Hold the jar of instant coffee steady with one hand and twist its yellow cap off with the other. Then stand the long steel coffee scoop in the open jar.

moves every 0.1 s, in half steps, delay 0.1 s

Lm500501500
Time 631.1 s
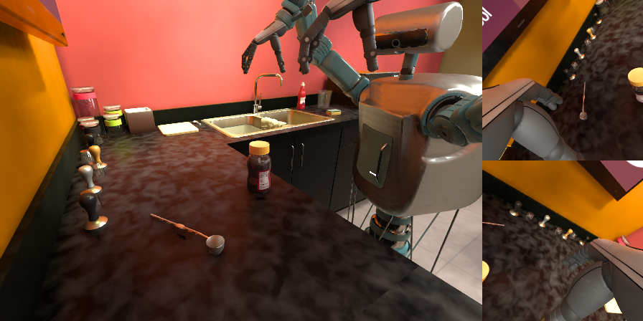C523 R519504445500600500400500501096t515488623i521606624m504606625e575488502 L543501357500600500600500499096t515512623i521394624m504394625e608501321

R500504500497500501500 L498504504500504500500t500494501i500506501m500506500
R498512499494500499500 L494508513500512500500t500490501i500510501m500511500
R497522496489500499500 L489514519500520500500t500487503i500509502m500506500
R495526496485500499500 L486518524500526500500t500497500i500501500m500501500
R497530496482498500500 L484522528500532500500t500498500i500501500m500501500
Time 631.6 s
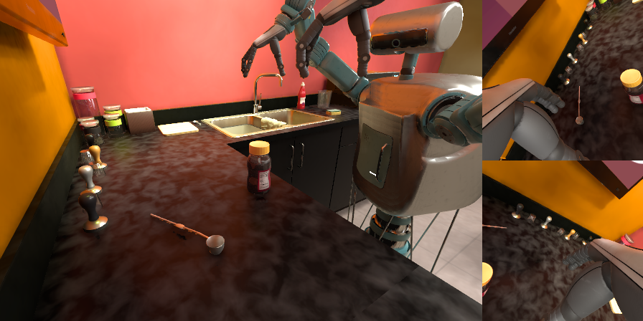C523 R518507444500600494400500501096t515488623i521606624m504606625e574489505 L541503360500600500599500488083t515501625i521404626m504402625e607502321

R497532496480498499500 L482524533500536500500t500485501i500510501m500507500
R495538496479498499500 L479526534500536500500t500501500i500501500m500503500
R495542493477500498500 L480526533500536500500t500495500i500503500m500502500
R495544493476500499500 L482526533502538501500t500508499i500496499m500498500
R496542494476498499500 L482526533502538501500t500505499m500499500
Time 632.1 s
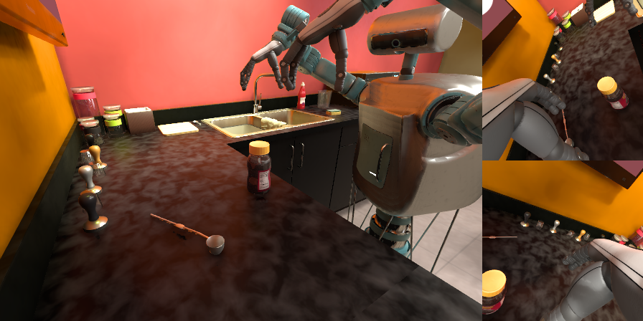C523 R517517442501597475400501500096t515488623i521606624m504606625e570497515 L536510369500600500590500456075t515496625i521408626m504406625e603505322

R496542494476498499500 L481526535500536500500e480502510
R495544493476498499500 L481526535500536500500
R494544495476498499500 L480526533500536500500
R496544494476500499500 L480526533500536500500
R496544494476500499500 L480526533500536500500
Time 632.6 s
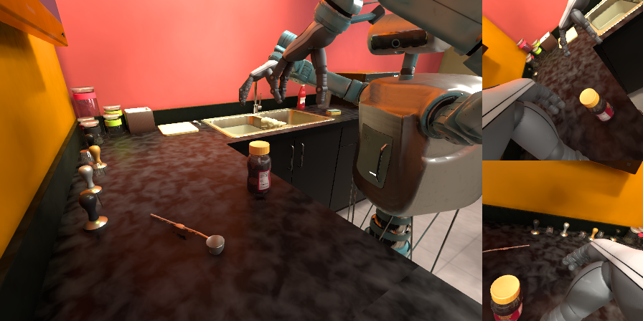C523 R516529439501589454400501498096t515488623i521606624m504606625e567509525 L531517378500600500569500428082t515502625i521405626m504405625e596506324

R495546493476498499500 L481526535500538500500
R495546493476498499500 L481526535500538500500
R495546493477498498500 L482526533500536500500
R496544494477498498500 L482524533500536500500
R496544494476500499500 L482526533500536500500e468504529
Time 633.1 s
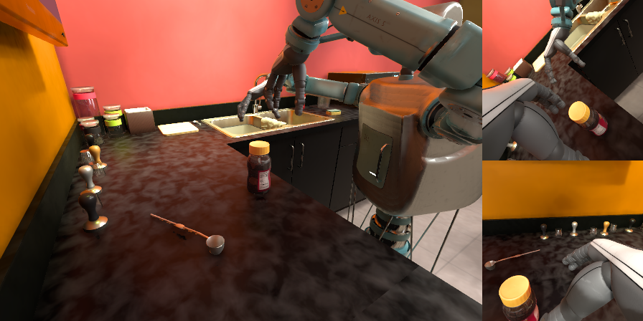C523 R515540436503576435400501497096t515488623i521606624m504606625e566522533 L526524388500600500540500408082t515502625i521405626m504405625e587509330

R495546493476500499500 L481526535500536500500
R495546493476498499500 L482526533500536500500
R495546493476498499500 L480526533500536500500
R495546493476500499500 L479526534500536500500
R497544492476500499500 L481526535500538500500
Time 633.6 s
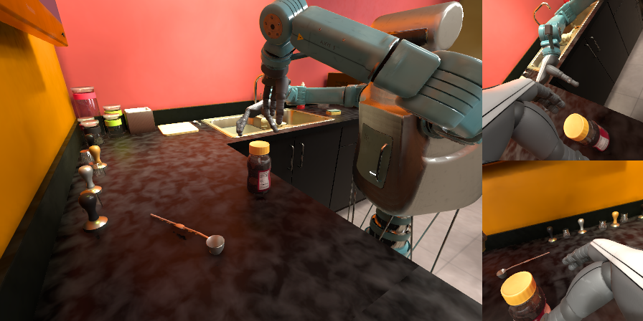C523 R513552434504560420400501496096t515488623i521606624m504606625e567537538 L521531397500600500507500400082t515502625i521405626m504405625e577511340

R496542494476498499500 L482526533500538500500
R496540494479498499500 L480526533500536500500
R496538494480500499500 L480524533499534502500
R496532494482500500500 L483522530499532502500
R495526496487500500500 L487520527500530500500
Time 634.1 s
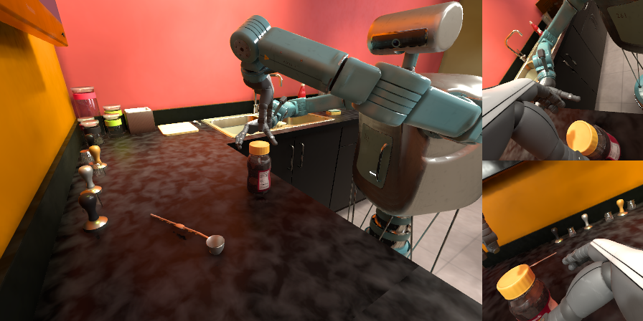C523 R513562431505542409400500495096t515488623i521606624m504606625e570551539 L515538406500600500473500404082t515502625i521405626m504405625e567514356

R497522496489500499500 L490516522500524500500
R497518496491500500500 L490512517500518500500
R499512497494500499500 L493508510500510500500
hold
hold
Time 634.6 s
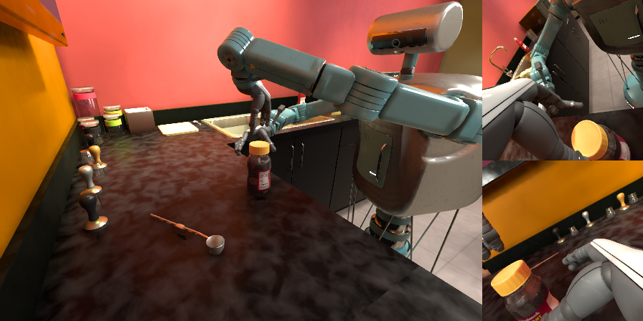C523 R512567431505534406400500494096t515488623i521606624m504606625e572558538 L513541411500600501457501410082t515502625i521405626m504405625e562515370

R502500496 L501502498
R502508483t500502501i500499501m500499500 L500514500t500496500i500504500m500504500
R501516465t500510503i500494502m500496501 L498530499
R499522451t500502500i500499500m500499500 L498536499e502512483
R500526445i500499500m500498500 L497536501t500497500
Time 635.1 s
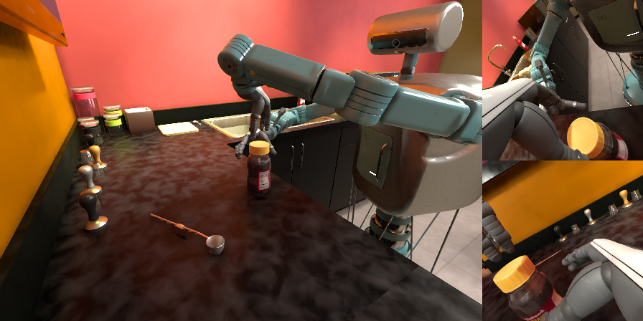C523 R512569425506534406400500494095t515493625i521603625m504604626e572561535 L513546410500600500457500410075t515498625i521409626m504408625e562517368

R502526445t500497499 L498536499t500490500i500506500m500504500
R503524448t500503501i500501500m500498500 L498538499t500497500i500503500
R501520456t500510501i500497499m500493500 L498534499t500494500i500507500m500508500
R500516467t500514501i500493499m500489500 L500528500t500491500i500511500m500512500
R500508482t500511500i500491499m500489500 L500516500i500511500m500512500
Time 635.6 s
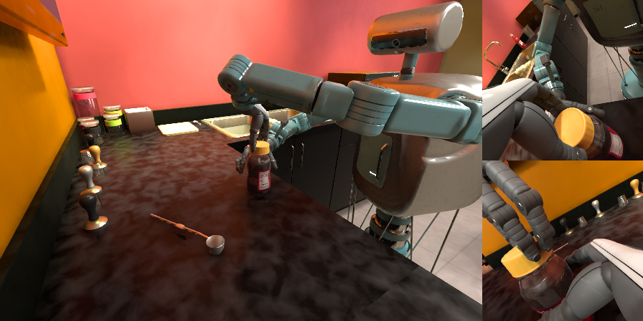C523 R512575412506534406400500494085t515498625i521597626m504599626e570568522 L512555410500600500457500410061t515491625i521415626m504415625e562521365

Rt500509500i500491500m500488500 Lt500503500i500503500m500512500
R500502500i500489500m500488500 Lt500493499i500504499m500501499
Rt500496500i500489500m500488500 Lt502475496i500513498m500504498
Rt500499500i500501500m500499500 L500504500t503459491i499521496m500508497
R500500500t500517499i500495500m500499499 Lt503459489i499525495m500512497
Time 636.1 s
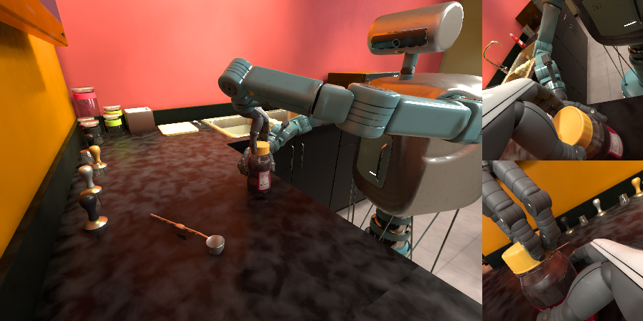C523 R512576410505534406400500494066t515503625i521584626m504583626e570569519 L513556410500600500457500410053t516488624i522419625m504421625e562522364

Rt502535495i500487499m500495498 Lt502458488i499529493m500515496
Rt503544491i499476497m500489498
Rt503540492i499475497m500487498 L502502501500494500500t503459488
Rt504541490i499472495m500484497 L502502501500480500500
L501502498500460500500
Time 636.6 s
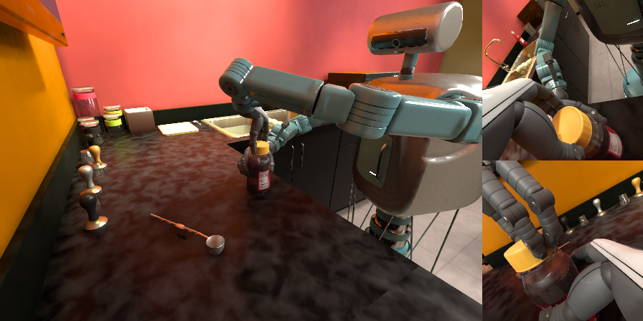C523 R513576410505534406400500494061t514509625i521585626m504585625e570569519 L512556410500600500461500408052t514488624i522420625m503421625e562522363

L500502500500440500500e527496431
L500502500500424500500
L501502498501410498500
L503502499501404498500e545476433
L502502501500402500500t506458488
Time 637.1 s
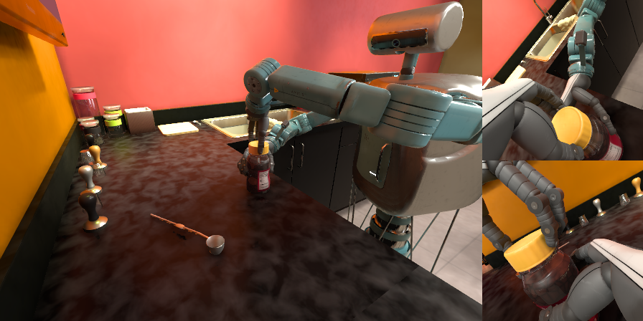C523 R513576410505535406400500494061t515509624i521585626m504585625e570569520 L512556410500600499525499403052t513488624i522420625m503421625e570521346

L502502501500402500500
L502502501502404501500
L502502501502404501500e514448509
L501504503500402500500
L501504503500400500500
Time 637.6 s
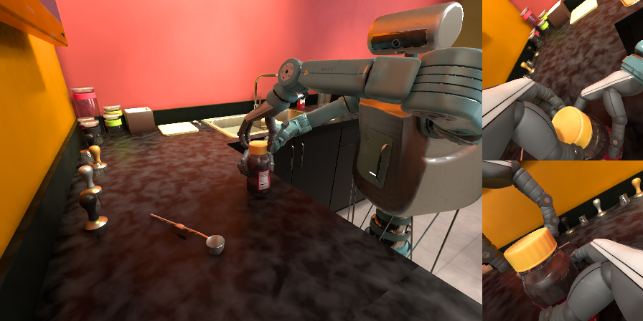C523 R513576410505535406400500494061t514509624i521584626m504584625e570569520 L512556410500600500591500459052t514488624i522420625m503421625e577509340

L499504502500400500500e480456564
L499504502500400500500
L499502502500400500500
L499502502500400500500t507458488m501515497e472482591
L500504500498400499500
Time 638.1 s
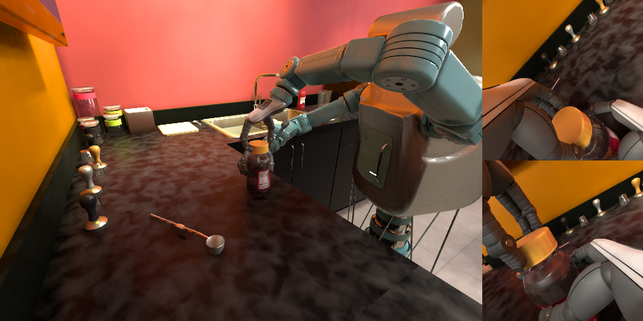C523 R512576411505534406400500494061t515509624i520585626m504585625e570569520 L512556410500600501588499548052t514488624i522420625m503421625e572499357

L500504500498400499500
L499504502498400499500
L499504502497408501500e480520584
L499504502497424501500
R501500498 L499504502500446500500t502476496i499516498m501508499
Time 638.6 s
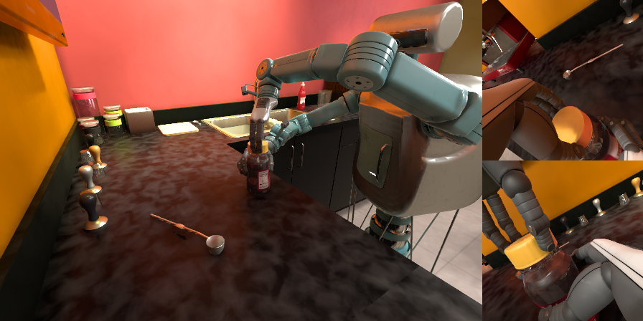C523 R512576411505535406400500494061t516509624i520585625m504585625e570569520 L512556410500600500519500598052t516488625i522420625m504422625e566501380

L499504502500472500500t500498500i500502500m500501500
Lt500501500i500499500m500499500
Lt500501500i500499500m500499500
Lt501501500i500498500m500498500
Lt501502500i500498500m500498500
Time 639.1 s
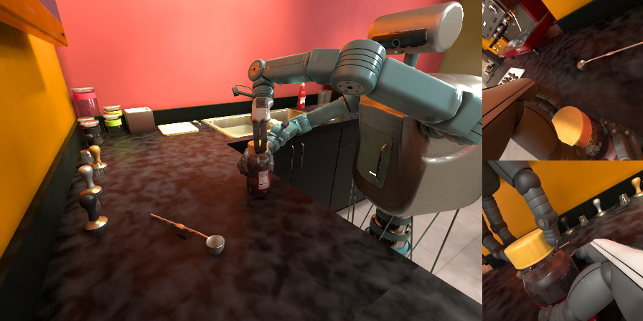C523 R512576410505534406400500494061t516509624i520585625m504585625e570569519 L512556410500600500501500600057t515491625i522417625m504419625e564504386

Lt501508499i500492500m500492500
L500500500t500506500i500491500m500490500
Lt499503500i500495500m501493500
Li499500500m501499500
L500500500500512500500t499498500i500503500
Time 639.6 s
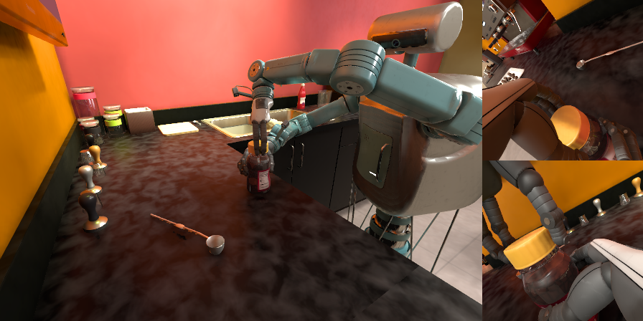C523 R513576410505535406400500494061t516509624i520585625m504585625e570569519 L512556410500600500501500600072t516497624i522409625m504410625e564504386

L500500500500536500500
L500498500500562500500t500499500e513476449
L501500498500584500500i500501500
L501500498500598500500e524478414
L500500500500602500500
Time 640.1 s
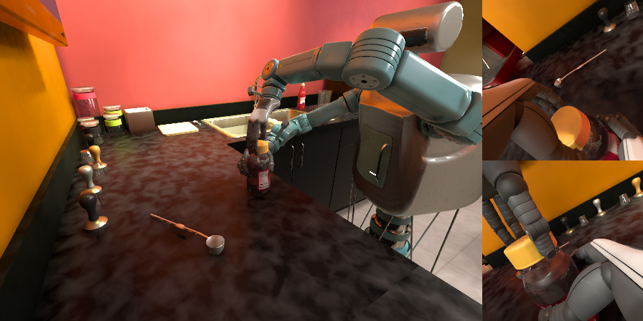C523 R512576410505534406400500494061t515509624i520585625m504585625e570569519 L512556410500600500551500586069t515495624i522412625m504411625e567500376

L500498500501602498500e529498407
L502500501501604498500
L500500500502596501500t500495500i500505500m500505500
L500502500502578501500e522524435
L500500500500554500500t500495500i500505500m500505500
